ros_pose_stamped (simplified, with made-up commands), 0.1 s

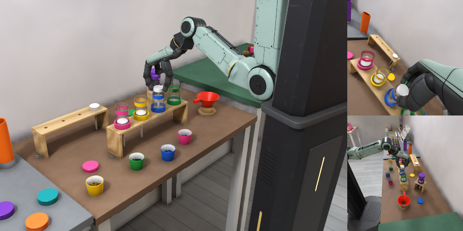R 465 102 205, 1 0 -100, 87 50 1, 34, tips 20 27 149, 31 80 150, 8 80 150, -13 51 67. Camera -603 738 733, 74 -49 -47, -54 -84 2
pose: {position: {x: 0.4654, y: 0.1024, z: 0.2052}, orientation: {x: 0.501, y: 0.866, z: 0.003, w: 0.004}}
gripper: {position: 0.0340}
thumb: {thumb_x: 0.0198, thumb_y: 0.0272, thumb_z: 0.1488}
index: {index_x: 0.0311, index_y: 0.0802, index_z: 0.1501}
middle: {middle_x: 0.0076, middle_y: 0.0804, middle_z: 0.1498}
ring: {ring_x: -0.0134, ring_y: 0.0514, ring_z: 0.0674}

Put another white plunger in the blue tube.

pose: {position: {x: 0.4661, y: 0.1019, z: 0.2140}, orientation: {x: 0.501, y: 0.866, z: 0.003, w: 0.004}}
gripper: {position: 0.0372}
thumb: {thumb_x: 0.0198, thumb_y: 0.0254, thumb_z: 0.1483}
index: {index_x: 0.0312, index_y: 0.0842, index_z: 0.1502}
middle: {middle_x: 0.0076, middle_y: 0.0845, middle_z: 0.1498}
ring: {ring_x: -0.0134, ring_y: 0.0510, ring_z: 0.0676}
